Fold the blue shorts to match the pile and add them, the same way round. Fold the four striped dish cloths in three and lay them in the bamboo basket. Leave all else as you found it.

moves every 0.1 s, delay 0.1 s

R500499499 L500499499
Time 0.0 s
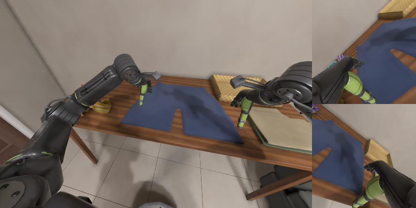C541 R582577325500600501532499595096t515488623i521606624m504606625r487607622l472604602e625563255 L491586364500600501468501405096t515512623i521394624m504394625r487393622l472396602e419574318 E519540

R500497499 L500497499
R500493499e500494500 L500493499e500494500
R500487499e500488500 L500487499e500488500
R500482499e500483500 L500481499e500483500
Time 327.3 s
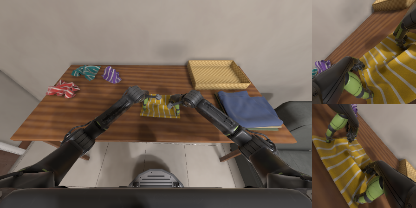C552 R532643354500600501465499594077t515501625i521593626m504593625r487593622l472594607e596606278 L487643362500600500489500401076t514499625i521408626m504408625r487407621l472406607e429608286 E500552

R500499499t500514501i500494501m500496500 L500498500t501491501i500505501m500503500
Rt501515500i500493500m500495500r500498500l500499501 L500497500t501484500i500508500m500505499
Rt501512500i500494500m500495500r500497500l500497501 Lt501485500i500508500m500505500r500502500
Rt501509499i500494499m500495500r500495500l500495501 Lt500488499i500507500m500505500r500503500l500503500
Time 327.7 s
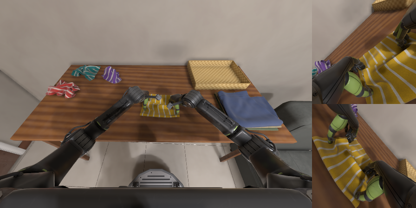C552 R532643354500600501465499594062t515511625i521587626m504589625r488588622l473590609e596606278 L487643362500600500489500401064t516490626i521413626m504410625r487412621l472410609e430609286 E500552

Rt500510498i500493499m500493499r500492500l500493500 Lt500489498i500509499m500509500r500509500l500509500
Rt500510498i500492499m500492499r500492500l500493500 Lt500488497i500511498m500512499r500511500l500511500
Rt500505500m500493500r500492500l500492500 Lt500495499i500508499m500510500r500512500l500510500
Rt500501500m500495500r500493500l500493500 Lt499500500m500507500r500509500l500509500
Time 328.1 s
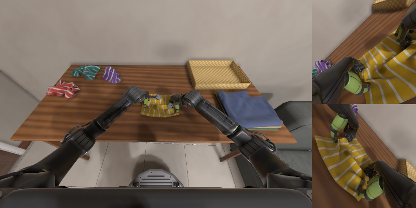C552 R532643354500600501465499594043t515522623i521578625m504581624r488580622l473582609e596606278 L487643362500600500489500401037t516474623i521425625m504421625r487421621l472420609e430608286 E500552

Rt500499500i500498500m500496500r500494500l500494500 L499500499i500502500m500504500r500507500l500507500
R499500500r500495500l500496500 L499501499t500503500i500502500m500503500r500506500l500505500
Rt500498501l500497500 Lm500502500l500503500
R500500499 L500500499l500502500
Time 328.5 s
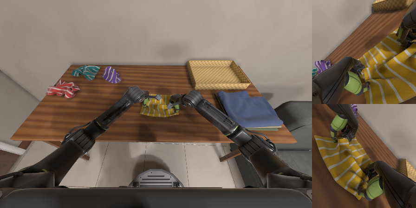C552 R532643354500600501465499594037t515523623i521574625m504575625r488572622l473573610e595606278 L487643362500600500489500401031t515475623i521429625m504428625r487431622l472430610e429609285 E500552

Rm500499501r500499500 L500501499t500502501r500501500l500502500
Rr500499500l500499500 Li500499500
Rm500499500r500498500 L500501499
Ri500499501m500499500l500498500 Lm500501500r500501500
Rm500499500
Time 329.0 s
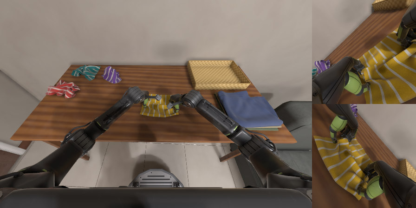C552 R532643354500600501465499594036t516523624i521574625m504573625r488568622l472571610e595606278 L487644362500600500489500401032t515476624i521429625m504430625r487434621l472432610e430609285 E500552

Ri500499500m500499500r500499500
Rt500499500i500499500m500498500r500499500l500499500 Li500501500
Ri500499500
hold
R499500499499501500500t499500500i500499500r500499500l500499500 Ll501501500
L500501499499500500500
R500501499500500500500 L500500499
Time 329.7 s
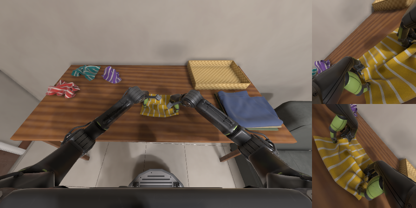C552 R532643354500600500466500594034t515523624i521572626m504571625r488567622l472569610e595606278 L487644362500600500489500401031t515476624i521430625m504430625r487435621l472433610e430609286 E500552

hold
R500500499
Lr500501500
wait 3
R500500498t500497501i500502501m500503501r500503501l500503500 L499500498t500504501i500497501m500497501r500496501l499497500
R501500497t500484502i500515502m500516502r499518503l499516500 L499500497t500517502i500484503m500484503r500482503l498483500
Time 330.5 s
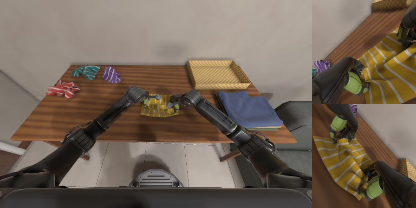C552 R532643354500600500465500594034t515523624i521572626m504571625r488566622l472569610e595606278 L487644362500600499489499401031t515476624i521430625m504430625r487436621l473433610e430608286 E500552

R501500496t500470500i500525500m500528501r500527502l498528497 L499500496t500530500i500470501m500471502r500468502l498473497
R501501496t500470498i500526498m500525500r500532498l500529493 L499501496t500531498i500469498m500473501r500465499l500474495
R501502497t501476495i500518497m500525497r500522497 L499503497t500520497i500479495m500472497r500477497l501482494
R501501497t501488497i500510498m500520497r500512497l501508496 L499503497i500493498m501479496l502491496
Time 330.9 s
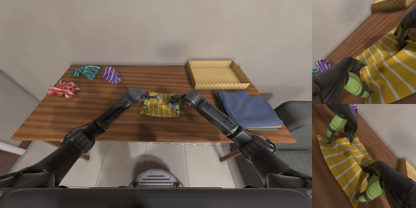C552 R532643353500600500465500594084t515496625i521596626m504594627r487594624l471597606e596606278 L487643361500600500489500401085t515504625i521401626m504407627r487404624l471407607e429609286 E500552

R501501497t500498499m500515497 L499502497m501484496r500497499l501495497
R501499497t500502501 L499500496l500497498
R501498496t500503501m500502499r500501500 L499499496m500497500
R501498496m500495501 L499499496m500502501l500500501
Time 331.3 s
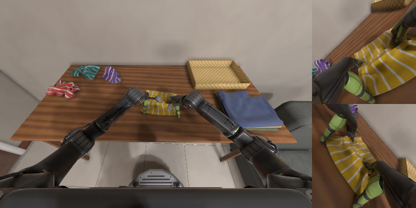C552 R533643352500600500465500594096t515486622i521606624m504615623r487606621l472604602e597606277 L487644360500600499489499401096t515513623i521394624m505385623r487393622l472397603e429609284 E500552

R501499497m500492502 L499499497m499508502
R500500498m500493502 Lm499509502l500499500
Rm500496501 Lm499509502l500499499
Rm500497501 Lm500507502
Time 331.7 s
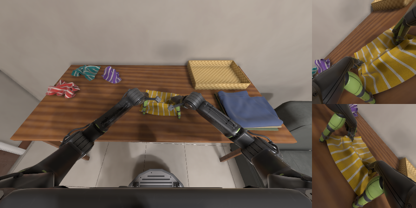C552 R533643351500600500465500594096t515488623i521606624m504609625r487607621l472604602e597606276 L487644359500600499489499401096t515513623i521394624m504389624r487393622l472397603e428610284 E500552

Rm500497501 Lm500506502
Rm500496501 Lm500506502
R500501499
R500499499 L500500498
R500496499m501496501 L500498498
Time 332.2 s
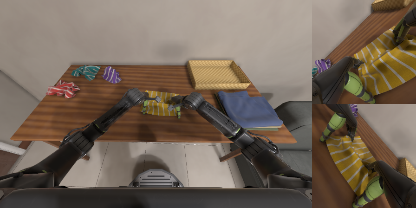C552 R533643351500600501465499594096t515488623i521606624m504608625r487607621l472604602e597607276 L487644359500600500489500401096t515513623i521394624m504394626r487393622l472396602e428610284 E500552

R500492499 L499493499m501503500
R500486500m500499500 L499486499
R500484500m500502499 L500484499m500498499
R499487499 L500488499m500496499
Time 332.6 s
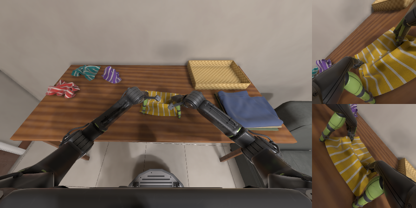C552 R533640351500600500465500594096t515488623i521606624m504604626r487607621l472604602e597606277 L487641359500600499489499401096t515513623i521394624m504398626r487393622l472396602e428609284 E500552

R499493499 L500493499
hold
L500498500
hold
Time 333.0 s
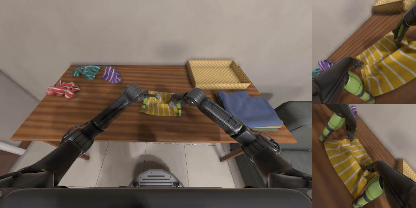C552 R533637351500600500465500594096t515488623i521606624m504606625r487607621l472604602e598605278 L487638359500600499489499401096t515513623i521394624m504394625r487393622l472396602e428608285 E500552

hold
R500498501t500517501i500488501m500487500r500487500l501491504 L500498501t500488501i500512501m500513500r500512500l500508505
R500497503500501500500 L500498502
R501497505500502500500t500514500i500487500m500487500r500488500 L500497505500501500500t500486501i500513500m500512500r500511500
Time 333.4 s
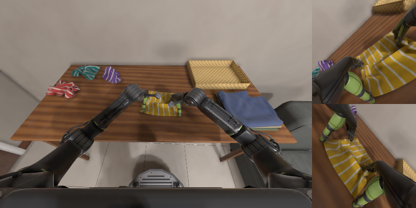C552 R533637351500600500465500594095t515492624i521602625m504602625r487603622l472602604e597605278 L487638359500600499489499401096t515509624i521398625m504398625r487397622l472397603e428608286 E500552

R502497508500503500500t499513500i500489500m500488500r500488500l500493503 L500496507t500487500i500512500m500512500r500511500l501511504
R503496510500503500500t499515500i500488500m500488500r500487500l500482503 L500495509501501499500t500487500i500513500m500512500r500511500l500511502
R502496510501503500500t500514500i500488500m500488500r500488500l500481502 L500496509t500489500i500512500m500512500r500511500l500513501
R502496510501503500500t500511500i500488500m500488500r500488500l500487500 L500496509500501500500t500489500i500512500m500512500r500512500l500509499
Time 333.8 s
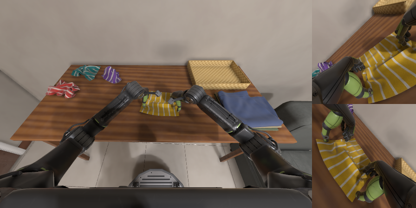C552 R534636355500600500469500595057t515513624i521584625m504584625r487585621l472587609e596604280 L487637362500600499488499401060t515491624i521416625m504415625r487414622l473413610e429607287 E500552

R502497510500503500500t500508500i500488500m500488500r500488500l500495500 L501496509t500490500i500512500m500512500r500512500l500510500
R502497510500503500500t500498500i500499500m499500500r500494500l500498500 L501496509501501500500t500491500i500505500m500510500r500512500l500506500
R501497510501503500500t501505499i500497499m500499500r500495500l500495500 L500497509t500493500i500505500m500505500r500506500l500505500
R501497510501503500500t500503500i500496500m500495500r500497500 L500497509t500497500m500502500r500504500l500504500
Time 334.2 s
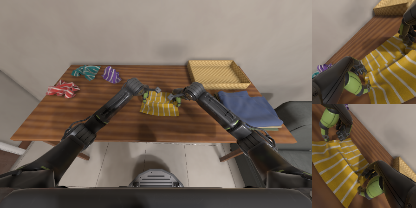C552 R535635359500600500473500596034t515523624i521572625m504572625r487571622l472574609e594603282 L488635367500600499487499401033t515479624i521430625m504430625r487429622l473426609e431605290 E500552

R501498510500503500500t500503500i500496500m500495500 L500498509500501500500t500501500i500501500
R502499510500503500500t500498500i500500501m500499500 L500498509t500496499i500503500m500502500
R502499510501503499500t500506499i500497500m500499500 L500499509501501500500t500499500i500501500m499500500
R501499510501503499500t500499500i500499500m499500500 L501499509t501493499i500504499m500501500
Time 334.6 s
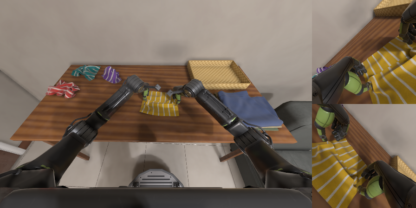C552 R536635364499600500477500597029t515525624i521569625m504569625r487568621l472570609e592603284 L488635371500600499485499401028t515475624i521433625m504433625r487432622l473430609e433603292 E500552

R501499510500502500500t500505499i500496499m500498499 L501499509500501500500t500500501i500499500m500499500
R501499510500502500500t500498501i500499500m501500500 L500499510500501500500t500501500
R501499511500502500500t500504500i500497500m500499500 L499499510
R501500510501503500500t501510498i500495499m500497500 L500500509500501499500t500501500
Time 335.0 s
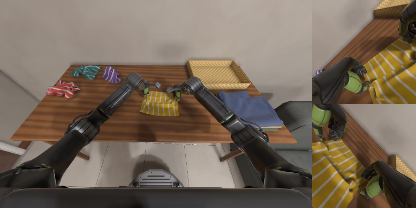C552 R536635369500600500481500598024t515528624i521566625m504568625r487568621l472570609e589602287 L488635375500600500484500401025t515473624i521434625m504432625r487433622l473430609e435601294 E500552

R501500510501503500500t500498500i500502500m500499500 L500500509
R501501510500502500500 L500500509501501500500
R501501510500502500500 L500500509
R501501510500503500500 L500501509500501500500
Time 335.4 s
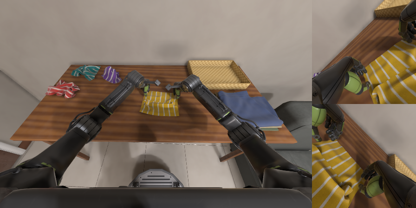C552 R537635374500600500485500599023t515529624i521566625m504567625r487568621l472570609e587601289 L488635380500600500483500401026t515474624i521433625m504432625r487433622l473430609e437599296 E500552

R501501510501503500500 L500501509500502500500
R502501510501502500500 L500502509
R501501509500502500500 L500502508
R501501507 L500501506
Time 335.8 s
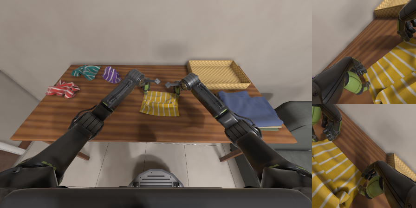C552 R538637378500600501488499599026t515526624i521567625m504567625r487568621l472570609e584600291 L488637384500600500481500402026t515474624i521433625m504432625r487433622l473430609e439597298 E500552

R500500504 L500500504501501500500
R500499501501501500500 L500499501
hold
hold
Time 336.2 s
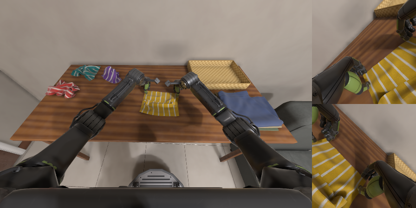C552 R538637381500600501490499600026t515526624i521567625m504567625r487568621l472570609e582599292 L488637386500600500480500402026t515474624i521433625m504432625r487433622l473430609e441596299 E500552

hold
R500503500 L499503499
R500507500 L499507500
R500509500 L500509500
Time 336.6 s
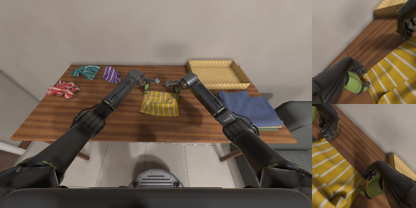C552 R538638381500600501490499600026t515526624i521567625m504567625r487568621l472570609e582600292 L488638386500600500480500402026t515474624i521433625m504432625r487433622l473430609e441596299 E500552

R500507500500500499500 L500507499500499500500
R500504500 L500504499
hold
hold
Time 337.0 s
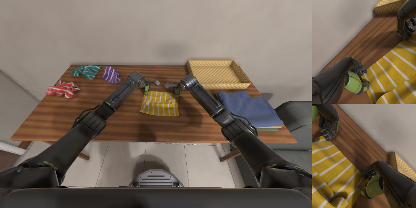C552 R538641382500600501490499600026t515526624i521567625m504567625r487568621l472570609e581600292 L489641387500600500481500402026t515474624i521433625m504432625r487433622l473430609e442597298 E500552

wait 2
R500501499 L499500499
R500503499 L499502499
R499504499 L499504499
R499504499 L500504499500501500500
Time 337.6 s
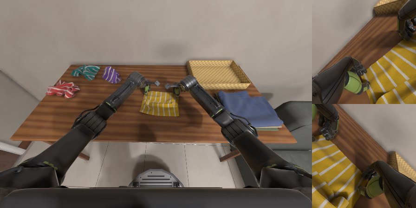C552 R538642382500600501490499600026t515526624i521567625m504567625r487568621l472570609e581601292 L488642387500600500481500402026t515474624i521433625m504432625r487433622l473430609e442597298 E500552

R499503499500500501500 L500504499
R500498499500500500500 L500497499500500500500
hold
R500499499i501500500
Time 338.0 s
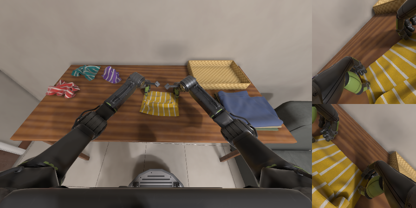C552 R538643382500600501490499600026t515526624i521567625m504567625r487568621l472570609e581601292 L489643387500600500480500402026t515474624i521433625m504432625r487433622l473430609e442597298 E500552

hold
hold
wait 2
R500500499 L500500499
R500501499i499500500 L500501499
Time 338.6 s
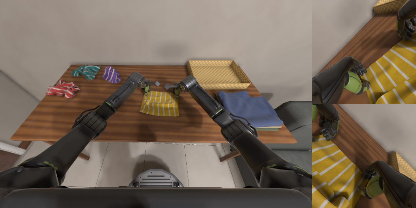C552 R538643382500600501490499600026t515526624i521567625m504567625r487568621l472570609e581601291 L488643387500600500480500402026t515474624i521433625m504432625r487433622l473430609e442597298 E500552

R500502499 L500502499
L500502499
R500502499499500500500t500502500i500499500r500494500l500495500 L500502499
Rt501507499i500497500m500499500 L500502499
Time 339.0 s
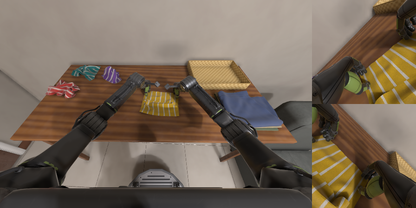C552 R538643382500600501490499600026t515526624i521567625m504567625r487568622l472570609e581601292 L489644387500600500480500402026t515474624i521433625m504432625r487433622l473430609e442598298 E500552

Rt501512497i500494498m500497499r500496500
Ri500495499r500498500l500498500
Rt500503500i500498500m500498500l500498500 Lm500501500
Rt500497501i500501501m500500501 Li501499500
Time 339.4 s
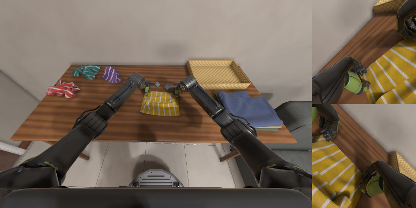C552 R538643382500600501490499600012t516537622i521562624m504564624r487562622l472565609e581601292 L489644387500600500480500402026t515474624i521434625m504432625r487433622l473430609e442598298 E500552

R500501498r500498500l500498500
Rt500497501m500500501l500498500
Rt500497501 Lt500499500i500499501
Rt500501500i500499500m500499500r500499500 Lt500495500i500503500m500504500r500506500l500505500
Rt500503500i500498500m500498500 Li500504500
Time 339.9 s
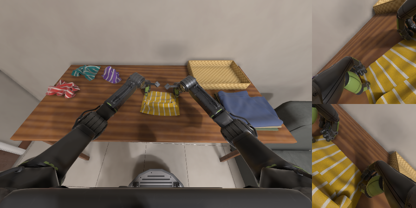C552 R538643382500600501490499600016t516533623i521562625m504564625r487560622l472562609e581601292 L489644387500600500480500402026t515474624i521433625m504433625r487433622l473430609e442598298 E500552

Rl501499500 Lt500495500i500505500m500505500r500506500l500505500
R500502498t500503500r500499500 Lt500495500i500504500m500505500r500506500l500505500
Ri500498500m500498500r500498500l500498500 Lt500495500i500505500m500505500r500506500l500505500
Rt500502500 Lt500495500i500505500m500505500r500506499l500506500
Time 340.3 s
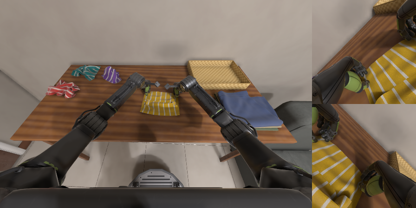C552 R538643382500600501490499600011t516535623i521561625m504562625r487559622l473561609e581601292 L489644387500600500480500402016t515469625i521438625m504439625r487440622l472436609e442598298 E500552

Rt500502500i500498500r500498500l500498500 Lt500494500i500505500m500505500r500506499l500506500
R500503499t500502499i500498500m500498500 Lt500493499i500505500m500505500r500506500l500506500
Rt500502499r500498500l500498500 Lt500492499i500506500m500505500r500505500l500506500
Ri500498500 Lt500492499i500506500m500505500r500505500l500506500
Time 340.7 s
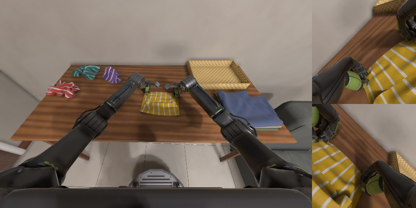C552 R538643382500600501490499600007t516537623i520559625m504560625r487557622l472559609e581601292 L489643387500600500480500402006t515465625i521443626m504445625r487448622l472444610e443597299 E500552

R500502498t500502500 Li500507499m500505500l500505500
L499502498t500495500i500507498m500505500
Rm500499500 Lt500495500m500504500
Rt500503500r500499500l500499500 Lt501494500
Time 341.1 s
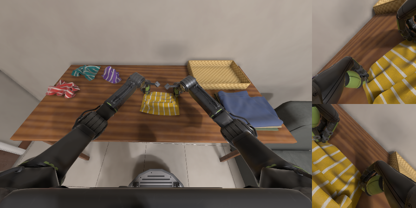C552 R538643382500600501490499600006t516538623i520558625m504559625r487555622l472557609e581601292 L489643387500600500480500402000t514459625i522450626m504451626r487453622l472451610e443597298 E500552

Ri500498499m500498500 Lt501494498i499504499m500501499
Rt500503499r500499500l500499500 Lt502489496i498508497m500504498
Ri500497500m500498500r500499500l500499500
Ri500497500r500499500 Lt502489497
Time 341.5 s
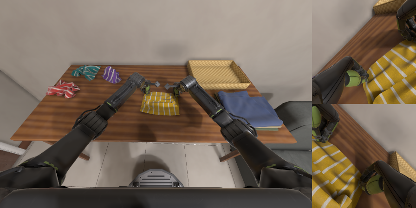C552 R538643382500600501490499600004t516539623i520558625m504559625r487554622l472556609e581601292 L489643387500600500480500402000t514457625i522450625m504452625r487453622l472451610e443597298 E500552

hold
Rt500503499r500499500l500499500
hold
hold
hold
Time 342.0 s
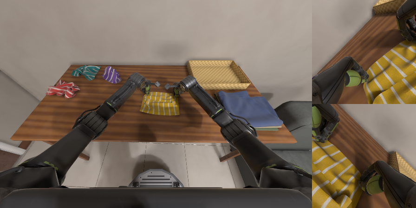C552 R538643382500600501490499600003t516539623i521557625m504558625r487553622l472555609e581601292 L489644387500600500480500402000t513457625i521451625m504453625r487453622l472451610e443597298 E500552

hold
L499502498
Rm500498499
hold
hold
Rm500499500
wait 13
R500501497500500500500 L498501497500500499500
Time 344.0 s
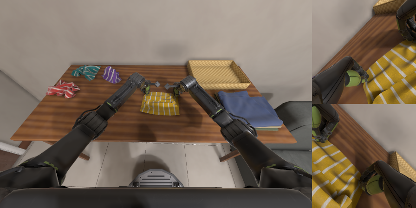C552 R538643382500600501490499600002t516540623i521556625m504556625r487553622l472555609e581601292 L489644387500600500480500402000t513457625i521451625m504453625r487453622l472451610e443598298 E500552

R500498495501500500500 L498498496501500499500
R500494493503500500500 L498494493503500499500
R500490491504500501500i500498499 L498489491505500499500
R500488490504500501500 L498486490505500499500
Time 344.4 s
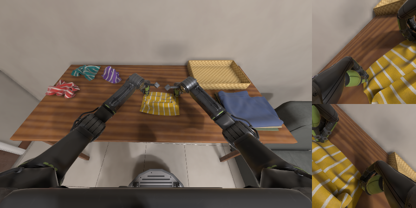C552 R538642380500600504490496599000t516541622i520555625m504556625r487553622l472555609e582602290 L488642385501600503480503402000t513458626i521451625m504453626r487453622l472451610e440599296 E500552

R500488490504500500500t500501500 L498486490504500499500
R499491493503500500500t499498502i500499501m500497501r500495500l501496500 L499490493503500499500
R500495497l501495500 L499495497
R500498499501500500500t499500502i500497501m500496501r500495500l500495500 Lt502499499i500498500m500497500r500496500l500496500
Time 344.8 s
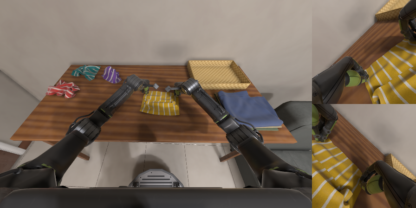C552 R538638377499600509490491599000t515540623i521554625m504555625r487550622l472553609e586603287 L488638382502600509480509402000t513458626i521451625m504453626r487453622l472451610e436602294 E500552

Rt500503501i500496500m500496500r500502500l500501500
Rt500502499i500499499m500498499r500503500
Rt501508497i500495498m500497498
Rt501508497 Lt501497499
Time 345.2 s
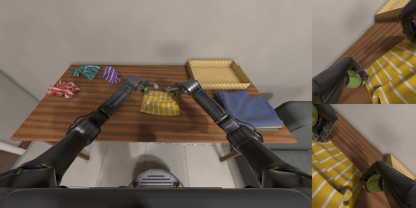C552 R538638377499600510490490599000t515541624i521552625m504551625r487551622l472552609e586604287 L488638382502600509480509402000t513460625i521451625m504450626r487449622l472447610e435602293 E500552

Rt500504499i500496500m500499500
hold
hold
hold
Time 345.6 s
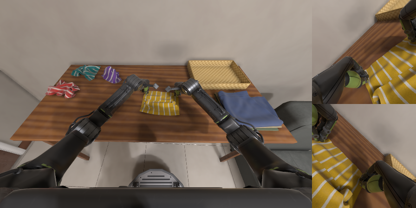C552 R538638377499600510490490599000t515541624i521551626m504550625r487551622l472553609e586604287 L488638382503600509480509402000t513460625i521451625m504450626r487449622l472447610e435602294 E500552

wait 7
Lt501497499i501498501
hold
hold
Lt501497499
Li500500499
Lt501497499
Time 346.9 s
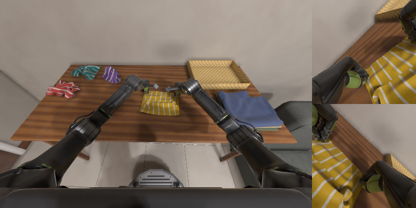C552 R538638377499600510490490599000t515541624i521551626m504550625r487551622l472553609e586604287 L488638382503600509480509402000t513459625i522449626m504450626r487449622l472447610e435602294 E500552

hold
Lt501498499
hold
Lt501497499
hold
Lt501496499
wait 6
Lt501497499
hold
hold
hold
Lt501496499
Lm501501499
hold
hold
hold
hold
hold
